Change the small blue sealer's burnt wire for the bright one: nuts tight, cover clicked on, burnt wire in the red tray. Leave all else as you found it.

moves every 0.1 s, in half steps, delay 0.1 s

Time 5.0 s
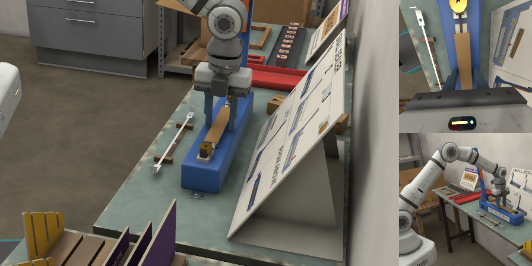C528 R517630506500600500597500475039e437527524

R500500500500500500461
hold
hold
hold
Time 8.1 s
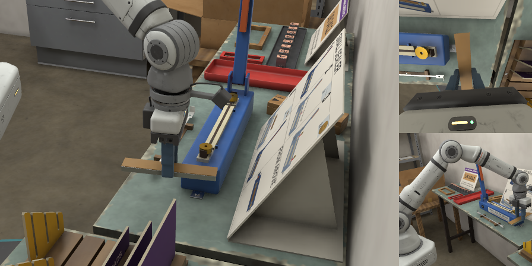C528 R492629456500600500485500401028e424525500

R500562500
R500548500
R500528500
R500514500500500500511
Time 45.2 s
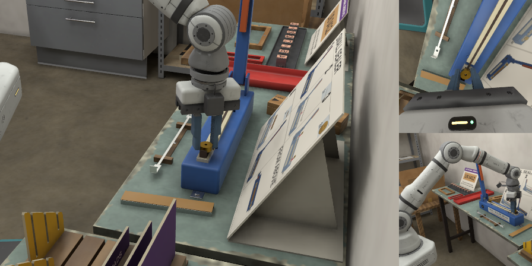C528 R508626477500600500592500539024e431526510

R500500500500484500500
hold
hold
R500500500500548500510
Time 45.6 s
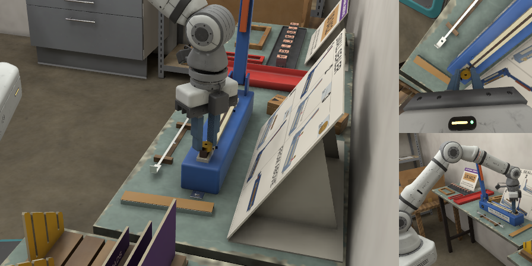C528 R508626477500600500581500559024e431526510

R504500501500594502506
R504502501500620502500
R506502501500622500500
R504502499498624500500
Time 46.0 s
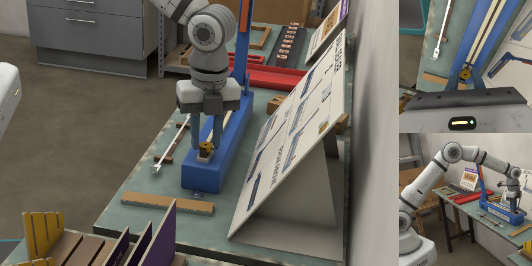C528 R508626477500600500599500513034e432527510

R504500499500608500482
R500500500500530500500
R496500501500442500500
R496498501500388500500
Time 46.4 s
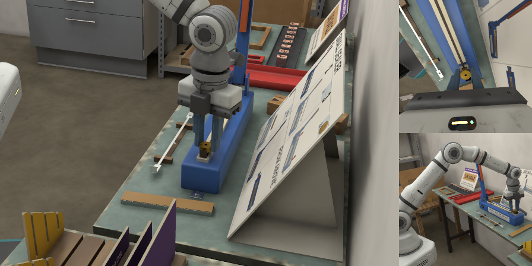C528 R509626477500600500588500452025e432527510

R494498501500376500500
R494496499500376500500
R496496499500382500500
R498496498502422500500
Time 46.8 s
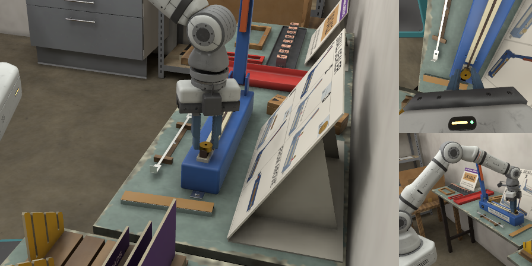C528 R508626477500600500593500538025e431526510

hold
hold
hold
R502498502498548500510
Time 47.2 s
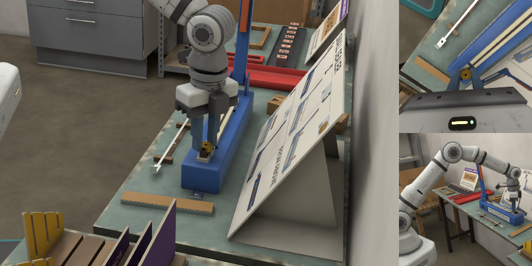C528 R508626477500600500581500559024e431527510

R504498501498598500505
R504500501498628500500
R504502499500630500500
R504502499500630500500
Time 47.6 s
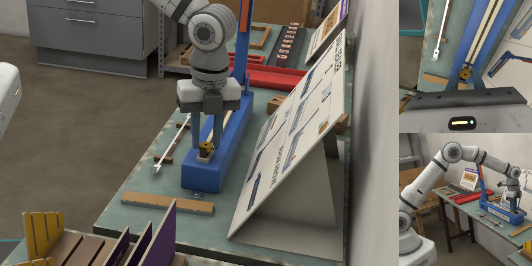C528 R508626477500600500600500498029e432527510

R506502497500630500500
R504502497500630502500
R504502497500614502490
R500500500500532500500
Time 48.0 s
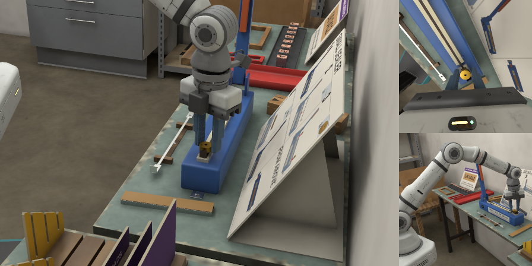C528 R509626477500600500562500421029e433528510

R496500503500438500500
R494498503500382498500
R494498501500370500500
R494498501500368500500
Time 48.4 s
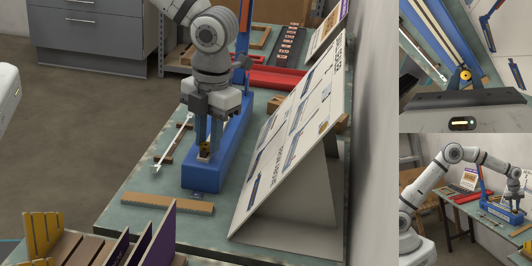C528 R509626477500600500587500451026e432527510

R494500501500368500500
R494500501502370498500
R496500499502386500510
R498498498500468500505
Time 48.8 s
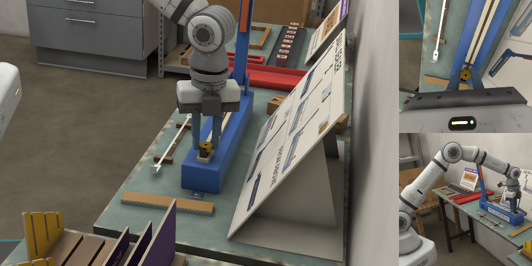C528 R508626477500600500596500526025e431527510

R502500500500560500500
R504498501500616500500
R506500501500628502500
R506500499498630502500
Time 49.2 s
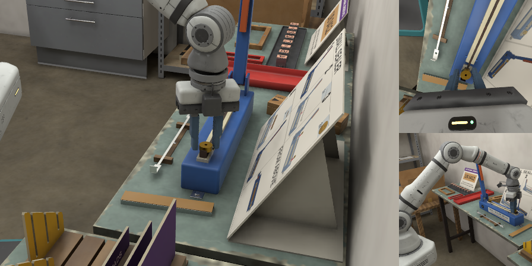C528 R508626477500600500600500499030e432527510

R506500499498630502500
R504500497500632500500
R502500498500614500490
R500500498500532500500
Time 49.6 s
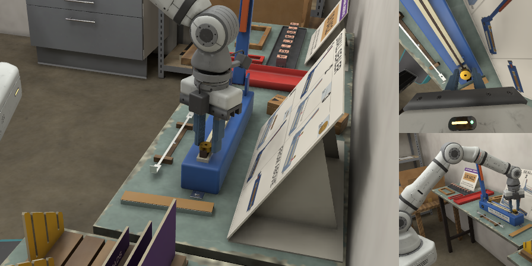C528 R509626477500600500570500428030e432528510

R498498502500438500500
R496500503500382500500
R494500503500370500500
R494500501502370500494
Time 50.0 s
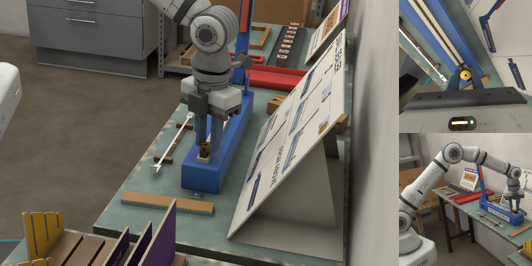C528 R509626477500600500581500441025e432528510

R494498501502368500500
R494498499502368500500
R496498499500384498510
R498500500500468500505
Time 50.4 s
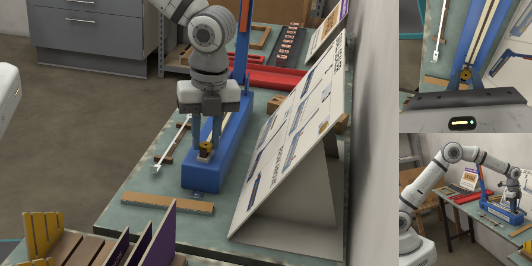C528 R508626477500600500596500527025e432527510

R502500502500560500500
R504500501500618502500
R506498499500630500500
R506498499498630500500
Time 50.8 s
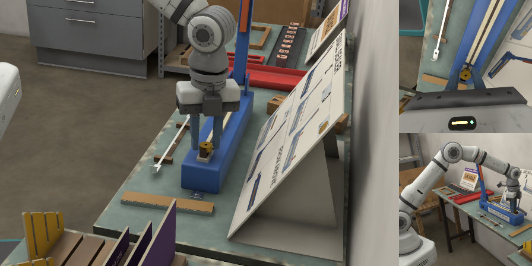C528 R508626478500600500600500510030e432527510

R506500497498630500500
R504500497500630502500
R501500496500614502482
R500500500500532500500
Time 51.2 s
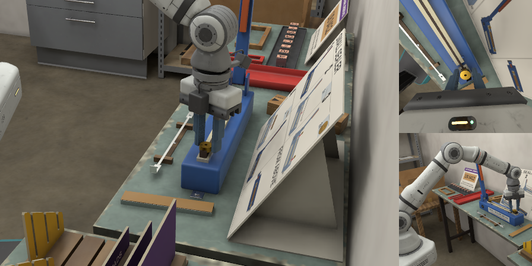C528 R509626477500600500570500428030e432528510

R498498502500440500500
R496498503502382500500
R494498503502368500500
R494496501500368498500
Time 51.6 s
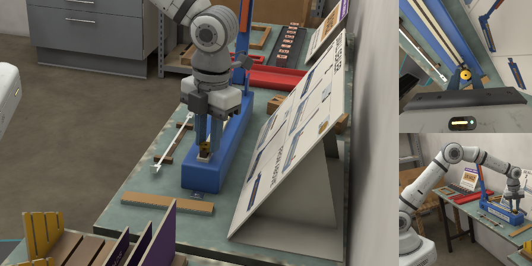C528 R509626477500600500587501450025e432527510

R494496501500368498500
R494496499500368500500
R496496499500376500500
R496496499500418500500
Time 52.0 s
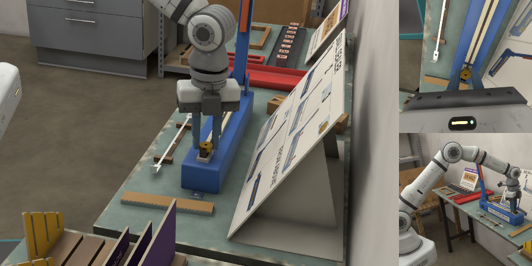C528 R508626477500600500596500526025e431527510

R498496500500462500500
hold
hold
R502498500500550500510
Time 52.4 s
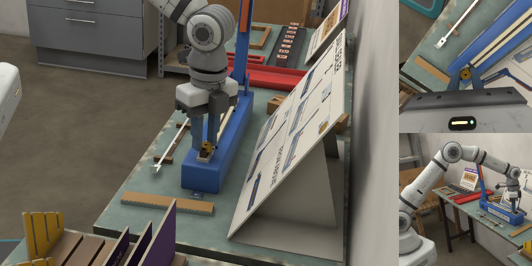C528 R508626477500600500581500559024e431526510

R504498501500598500505
R504500501500628500500
R504502501500630500500
R504502499500630500500
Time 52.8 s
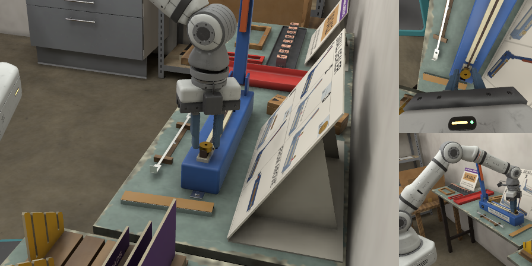C528 R508626477500600500600500510029e431527510

R506502497500630502500
R506502497498630502500
R504502497498614502490
R500500500500530500500
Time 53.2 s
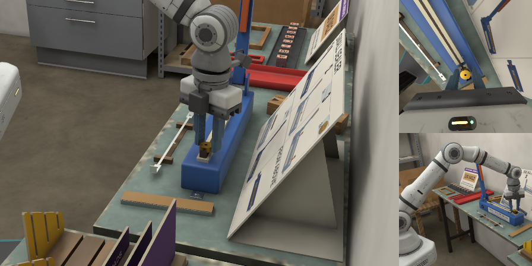C528 R509626477500600500570500428029e432528510

R496500501502438500500
R494500503502384500500
R494500503500372498500
R494500501500370498500
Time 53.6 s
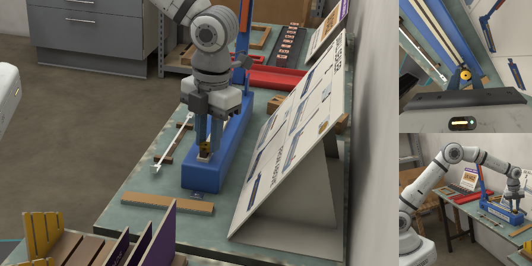C528 R509626477500600501581501441024e432528510

R494500499500368498500
R496500499500368500500
R496500499500386500510
R500500498500470500505
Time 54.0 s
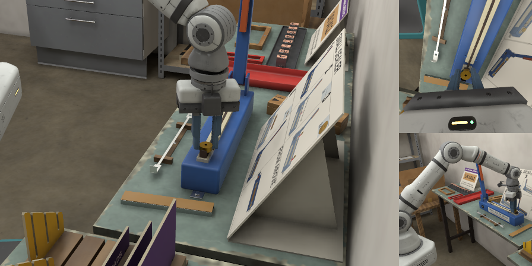C528 R508626478500600500596500527024e431527510

R502500500500562500500
R504500501500618500500
R506500501500630500500
R506498499498630500500
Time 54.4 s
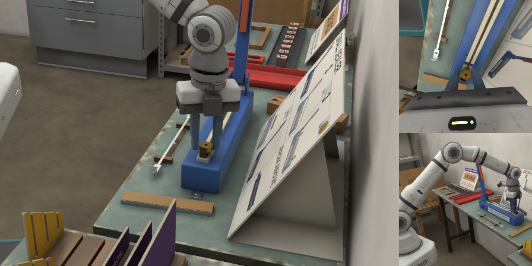C528 R508626477500600500600500509029e432527510

R506500497498630502500
R504500497500630502500
R502500498500614500490
R500498498500532500500
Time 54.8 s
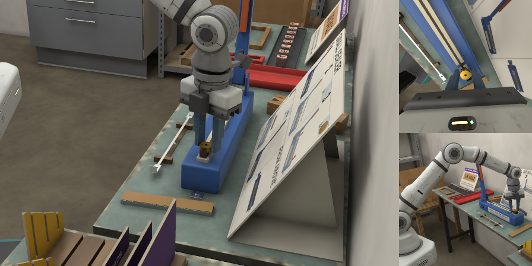C528 R509626477500600500562500421029e432528510

R498498502500438500500
R497500505500382500500
R494500503500370498500
R494500501502370498500
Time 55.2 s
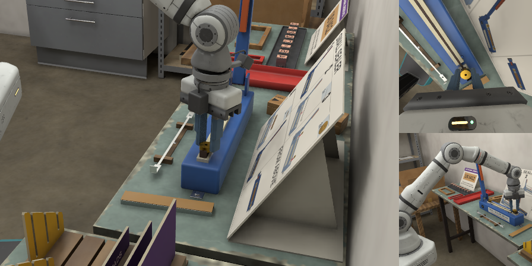C528 R509626477500600500587500451024e432527510

R494500501502370500500
R496500499500370500500
R496500499500386500510
R498500500500468500505
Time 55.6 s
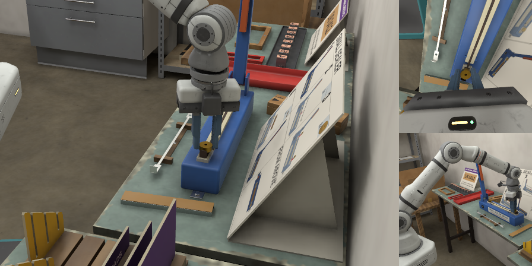C528 R508626477500600500593500537024e431527510

R502500500500562500500
R506500501500618500500
R506500501500630500500
R506500499498630500500
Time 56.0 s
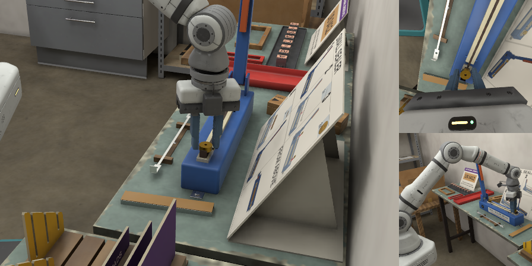C528 R508626477500600500600500509029e432527510

R504500497498630500500
R504500497500630500500
R501500496500614500482
R500500498500532502500
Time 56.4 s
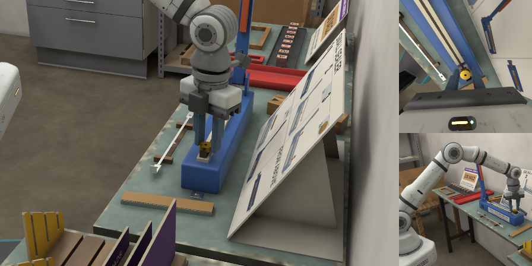C528 R509626477500600500570500428029e432527510

R498498502500440500500
R497498505500382500500
R494498503500370500500
R494498501500370500500
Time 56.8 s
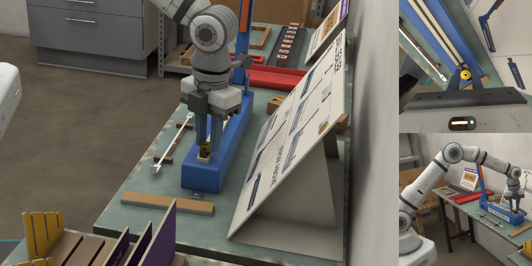C528 R509626477500600500581500441024e432527510

R494496501502370500500
R494496499502370498500
R496496499502378498500
R498498498500418500500
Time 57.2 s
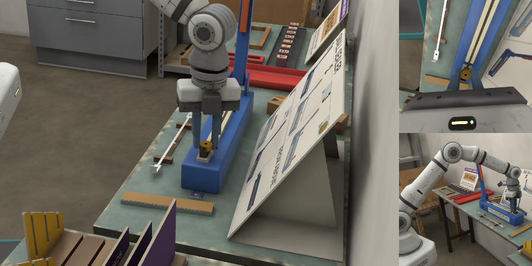C528 R508626477500600500596500527024e431527510

hold
R500500500500494500500
hold
hold
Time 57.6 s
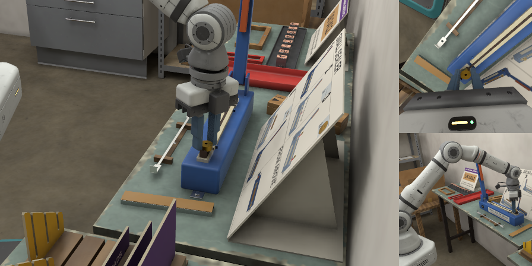C528 R508625477500600500581500559024e431526510

R500478500500502500500
R498460500500506500500
R494456501500526500500
R490472504500548500500
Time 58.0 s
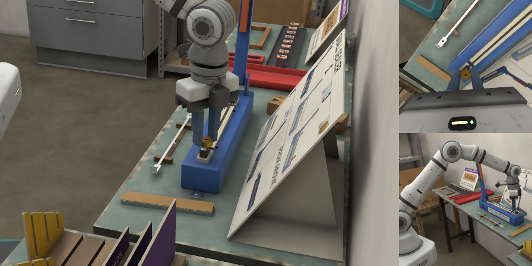C528 R508622477500600500582500558024e430525511

R487486504500574500500
R483492505498594502500
R479498506500606502500
R479500506500612502500
